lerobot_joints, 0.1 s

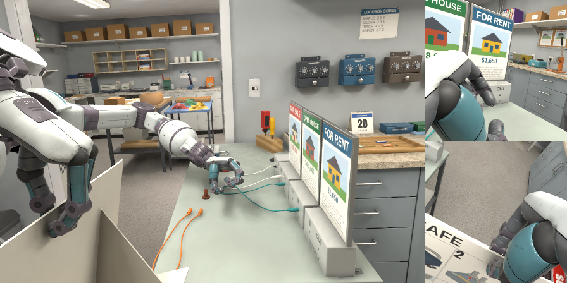R joints 1 85 64 128 87 -99 42, 490 -471 330, -13 1 -99, 98 -17 -13, 0, tips 21 44 152, 29 60 153, 4 62 153. L joints 108 61 -98 110 32 7 87, 727 78 111, 6 -81 -58, -83 28 -48, 12, tips 24 -35 134, 26 -81 135, 9 -55 93. Torso joints 401. Base. Camera 707 -830 517, -2 97 -25, 100 1 -5
{"right_j1.pos": 1.3, "right_j2.pos": 85.3, "right_j3.pos": 63.6, "right_j4.pos": 128.1, "right_j5.pos": 87.0, "right_j6.pos": -99.1, "right_j7.pos": 41.8, "right_grip.pos": 0, "right_thumb_x.pos": 20.9, "right_thumb_y.pos": 43.9, "right_thumb_z.pos": 152.1, "right_index_x.pos": 29.3, "right_index_y.pos": 60.5, "right_index_z.pos": 153.4, "right_middle_x.pos": 4.5, "right_middle_y.pos": 62.2, "right_middle_z.pos": 153.3, "left_j1.pos": 107.9, "left_j2.pos": 60.8, "left_j3.pos": -97.6, "left_j4.pos": 110.1, "left_j5.pos": 32.3, "left_j6.pos": 6.8, "left_j7.pos": 86.8, "left_grip.pos": 10, "left_thumb_x.pos": 24.5, "left_thumb_y.pos": -35.5, "left_thumb_z.pos": 133.7, "left_index_x.pos": 25.9, "left_index_y.pos": -81.2, "left_index_z.pos": 135.2, "left_middle_x.pos": 8.8, "left_middle_y.pos": -54.5, "left_middle_z.pos": 92.9, "t1.pos": 400.7, "forward.pos": 0.0, "left.pos": 0.0, "turn_left.pos": 0.0}

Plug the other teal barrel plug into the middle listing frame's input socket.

{"right_j1.pos": 1.3, "right_j2.pos": 85.4, "right_j3.pos": 63.6, "right_j4.pos": 128.1, "right_j5.pos": 87.1, "right_j6.pos": -99.1, "right_j7.pos": 41.9, "right_grip.pos": 0, "right_thumb_x.pos": 23.4, "right_thumb_y.pos": 71.9, "right_thumb_z.pos": 141.0, "right_index_x.pos": 28.6, "right_index_y.pos": 40.7, "right_index_z.pos": 143.4, "right_middle_x.pos": 6.2, "right_middle_y.pos": 53.1, "right_middle_z.pos": 148.3, "left_j1.pos": 115.4, "left_j2.pos": 60.0, "left_j3.pos": -107.2, "left_j4.pos": 107.2, "left_j5.pos": 24.6, "left_j6.pos": 18.3, "left_j7.pos": 90.2, "left_grip.pos": 10, "left_thumb_x.pos": 24.5, "left_thumb_y.pos": -35.4, "left_thumb_z.pos": 133.7, "left_index_x.pos": 26.0, "left_index_y.pos": -81.7, "left_index_z.pos": 134.8, "left_middle_x.pos": 8.8, "left_middle_y.pos": -54.6, "left_middle_z.pos": 92.4, "t1.pos": 401.1, "forward.pos": 0.0, "left.pos": 0.0, "turn_left.pos": 0.0}
